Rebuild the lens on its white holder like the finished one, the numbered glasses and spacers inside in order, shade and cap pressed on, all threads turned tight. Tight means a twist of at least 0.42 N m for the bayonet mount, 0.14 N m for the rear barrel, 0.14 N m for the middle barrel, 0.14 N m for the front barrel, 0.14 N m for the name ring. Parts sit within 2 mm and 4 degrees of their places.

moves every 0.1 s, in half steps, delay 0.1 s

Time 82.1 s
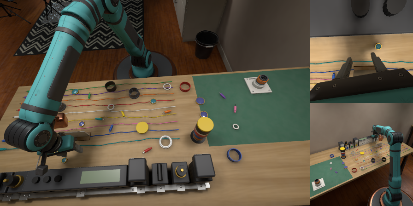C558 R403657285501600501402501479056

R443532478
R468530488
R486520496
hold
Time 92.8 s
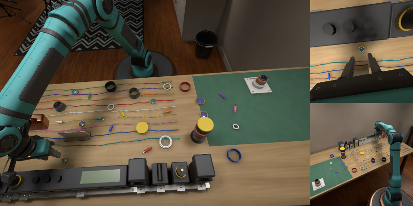C558 R391650281500600500401500484038

R502574504
R502554504
R502534504
R501518502
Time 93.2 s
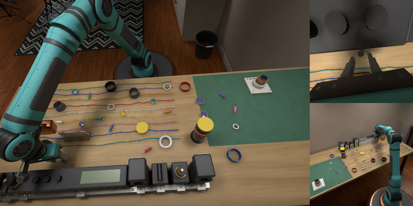C558 R391662281500600500401500484038

hold
hold
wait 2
R503502501
R502508499
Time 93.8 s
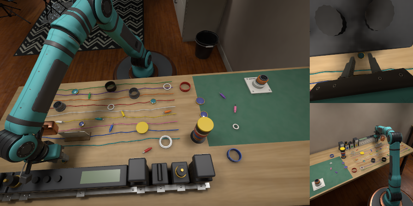C558 R391664281500600500401500484038

R502516499
R502520499
R503518501
R503514501
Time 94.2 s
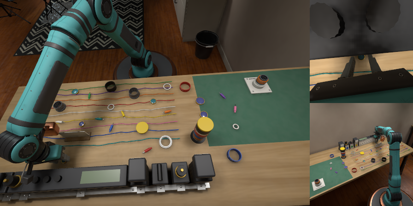C558 R391666281500600500401500484038

hold
hold
hold
R501498502
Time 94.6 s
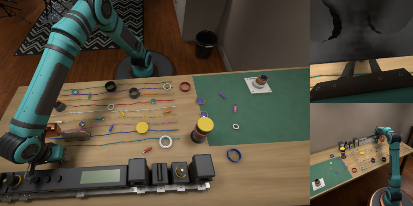C558 R391668281500600500401500484038

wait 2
R501486502
R501476502
R501470502
R501472502
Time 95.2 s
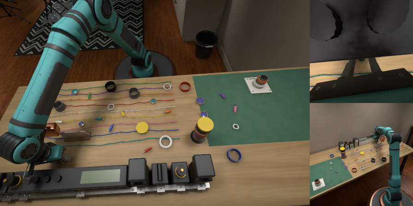C558 R391667281500600500401500484038

R501480502
hold
hold
hold
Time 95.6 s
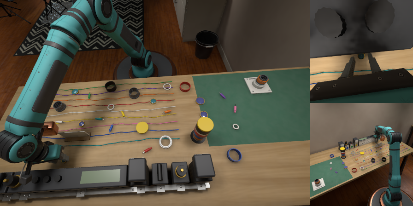C558 R391664281500600500401500484038

hold
R503482501
R503468501
R503444501
R501428502
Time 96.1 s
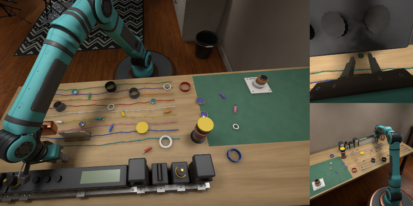C558 R391662280500600500401500484038

R501416502
R501412502
R502420504
R501430502
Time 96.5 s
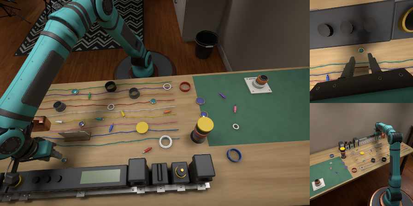C558 R391650280500600500401500484038

R501448502
R503462501
hold
R503486501
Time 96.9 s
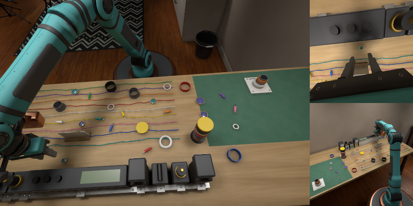C558 R391642281500600500401500484038

hold
hold
hold
R502502504
R502510504
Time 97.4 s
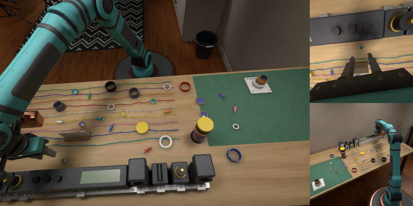C558 R391641280500600500401500484038

R502534504
R502556504
R502580504
R502590504
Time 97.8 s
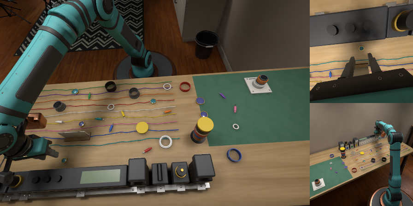C558 R391647281500600500401500484038

R502586504
R502574504
R502554504
R502534504
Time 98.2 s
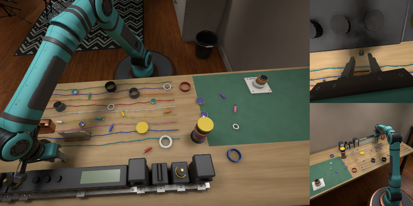C558 R391660281501600500401501484038

R502518504
hold
hold
hold
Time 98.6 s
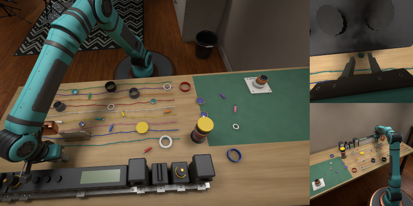C558 R391664281500600500401500484038

hold
R500502500
R500508500
R503516501
R503520501
R503518501
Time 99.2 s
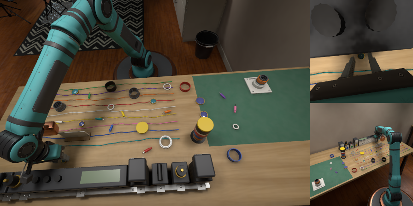C558 R390665281500600500401500484038

R501514502
hold
hold
hold
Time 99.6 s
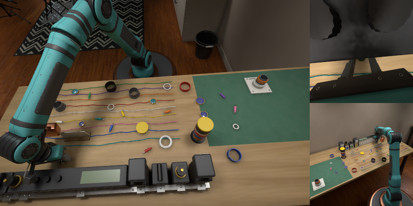C558 R391668281500600500401500484038

hold
R503486501
R503476501
R503470501
R502472504
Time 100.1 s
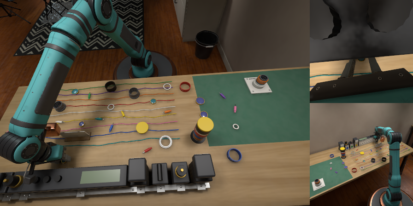C558 R391667281500600500401500484038

R501480502
hold
hold
hold
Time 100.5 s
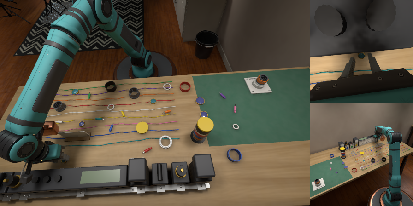C558 R391664281500600500401500484038

hold
R501484502
R501468502
R501446502
R504428503
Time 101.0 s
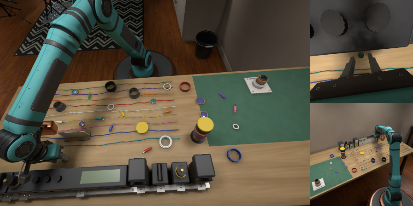C558 R391662281500600500401500484038

R504416503
R503412501
R501420502
R501430502
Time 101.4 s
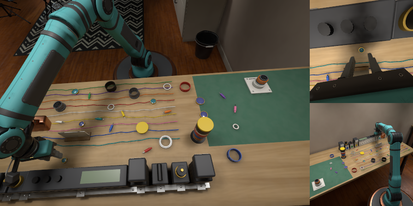C558 R391650281500600500401500484038

R501446502
R501460502
hold
hold
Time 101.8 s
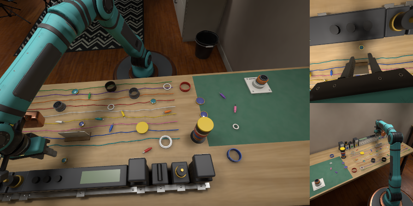C558 R391642281500600500401500484038

hold
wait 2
R504502503
R504510503
R502532504
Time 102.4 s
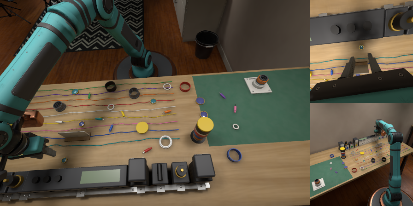C558 R391642281500600500401500484038

R501556502
R501580502
R501590502
R502586504
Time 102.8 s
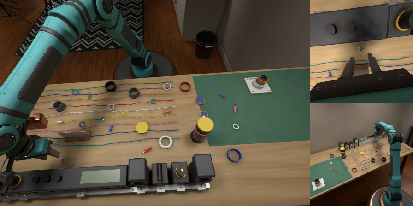C558 R391650281500600500401500484038

R502574504
R502554504
R501536502
hold
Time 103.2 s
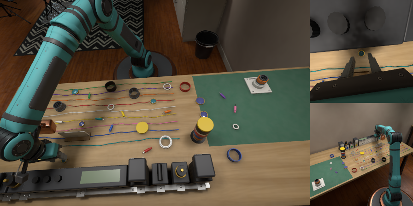C558 R391661281500600500401500484038

hold
hold
hold
R503504501
R503510501
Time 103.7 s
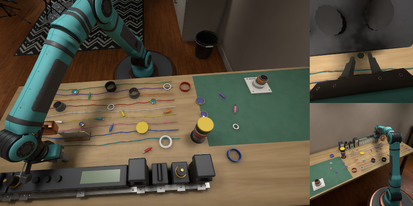C558 R391664281500600500401500484038

R503516501
R502520499
R503518501
R503514501
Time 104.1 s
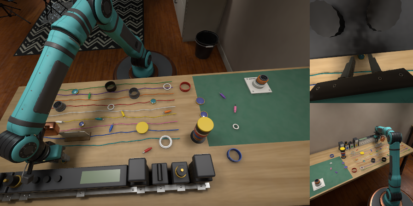C558 R391666281500600500401500484038

hold
hold
hold
hold
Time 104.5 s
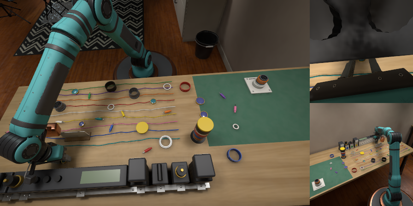C558 R391668281500600500401500484038

R501486502
R501476502
R501470502
R501472502
R501480502
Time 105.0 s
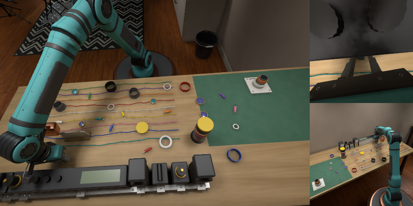C558 R391666281500600500401500484038

hold
hold
hold
hold
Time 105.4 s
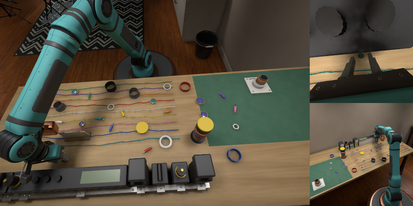C558 R391664281500600500401500484038

R501484502
R503468501
R503446501
R503428501
R501416502
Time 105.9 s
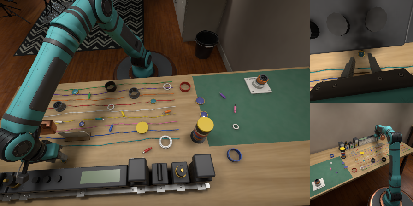C558 R391659281500600500401500484038

R501412502
R501420502
R501430502
R501446502
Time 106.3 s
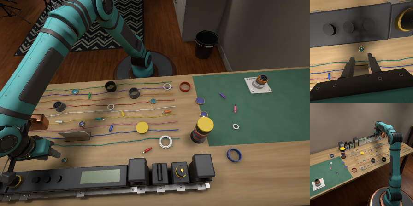C558 R391647281500600500401500484038

R501460502
hold
hold
hold
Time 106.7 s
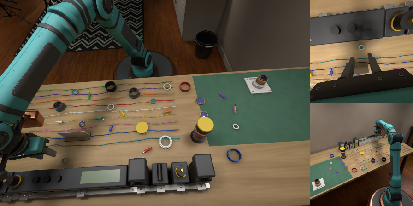C558 R391642281500600500401500484038

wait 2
R504504503
R504514503
R504532503
R501550502
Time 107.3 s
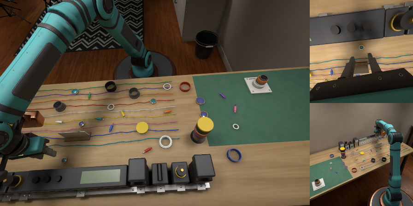C558 R391642281500600500401500484038

R501568502
R501578502
R501578502
R502574504
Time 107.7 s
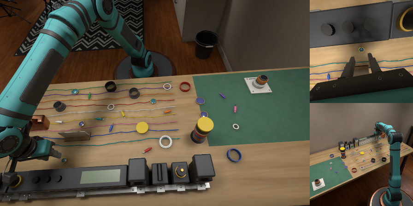C558 R391651281500600500401500484038

R501566502
R502556504
R501544502
R502536504
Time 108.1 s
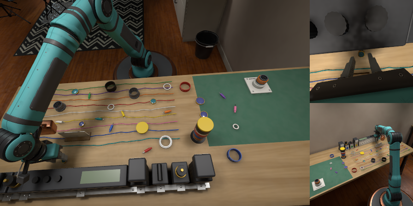C558 R391662281500600500401500484038

R501524502
R503516501
hold
hold
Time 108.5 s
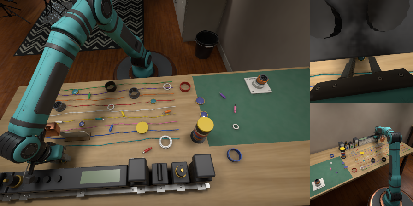C558 R391667281500600500401500484038

hold
R501498502
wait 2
R501496502500500500481
hold
